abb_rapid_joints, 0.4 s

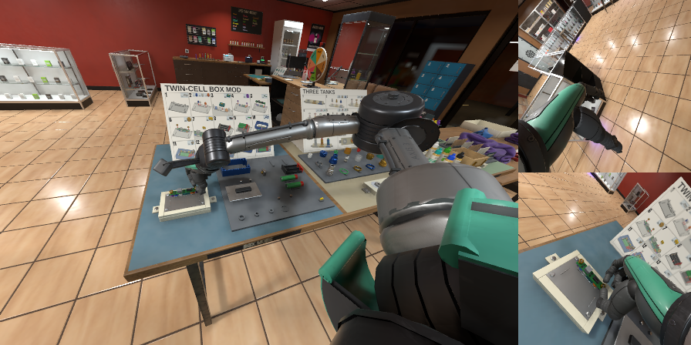R joints 121 58 -120 118 56 -58 75, 534 -194 35, 5 1 -100, 100 -4 5, 4, tips 18 33 106, 19 60 108, 7 44 72, -10 41 65, -21 40 58. L joints 109 68 -61 106 69 -112 58, 477 360 297, 0 0 -100, -85 -53 0, 96, tips 15 12 123, 21 -106 124, 4 -106 125, -13 -107 122, -28 -104 102. Torso joints 233. Base. Head -40 30. Camera 130 -58 400, 59 -56 -59, -64 -76 9
T_ROB_R: MoveAbsJ [120.8,57.9,-120.3,118.2,55.8,-58.4,75.4], vmax, fine, tool0;
T_ROB_R: g_MoveTo 3.8;
T_ROB_R: Set_thumb [17.7,33.4,105.7];
T_ROB_R: Set_index [19.4,59.9,108.1];
T_ROB_R: Set_middle [6.6,44.5,72.4];
T_ROB_R: Set_ring [-9.5,40.9,65.0];
T_ROB_R: Set_little [-21.3,40.0,58.5];
T_ROB_L: MoveAbsJ [109.2,67.7,-60.7,106.1,68.7,-111.5,57.8], vmax, fine, tool0;
T_ROB_L: g_MoveTo 96.0;
T_ROB_L: Set_thumb [15.1,12.0,123.1];
T_ROB_L: Set_index [21.1,-105.7,124.2];
T_ROB_L: Set_middle [4.0,-106.2,125.3];
T_ROB_L: Set_ring [-12.5,-106.9,121.5];
T_ROB_L: Set_little [-28.1,-104.4,102.2];
Set_torso [233.0];
Set_base [0.0,0.0,0.0];
Set_head [-40.3,29.9];

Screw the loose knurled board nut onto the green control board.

T_ROB_R: MoveAbsJ [120.8,57.8,-120.2,118.3,55.7,-58.5,75.5], vmax, fine, tool0;
T_ROB_R: g_MoveTo 0.0;
T_ROB_R: Set_thumb [10.0,38.1,105.3];
T_ROB_R: Set_index [26.1,53.4,107.2];
T_ROB_R: Set_middle [6.6,44.4,71.7];
T_ROB_R: Set_ring [-9.5,40.9,65.2];
T_ROB_R: Set_little [-21.0,40.0,58.1];
T_ROB_L: MoveAbsJ [109.2,67.9,-60.6,106.2,68.8,-111.5,57.8], vmax, fine, tool0;
Set_base [0.1,-0.1,0.0];
